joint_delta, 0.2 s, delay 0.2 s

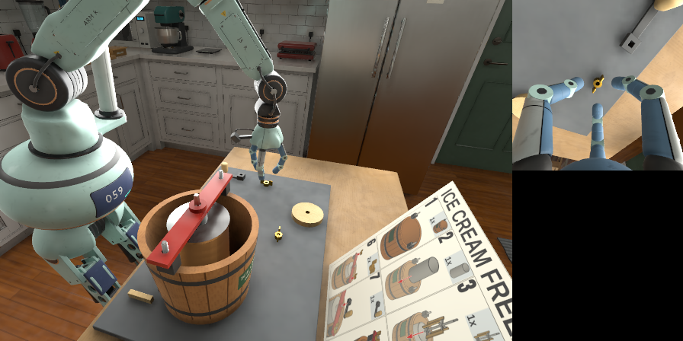R joints -22 37 101 -4 36 -63, 455 195 69, -1 0 -100, 2 100 0, 48, tips 0 -32 147, 28 16 147, -28 16 147. Torso joints 291. Base. Camera 616 -480 499, -23 82 -53, 96 28 2

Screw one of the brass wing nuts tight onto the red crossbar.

R501502500502497502498t500503500i497498500m503499500
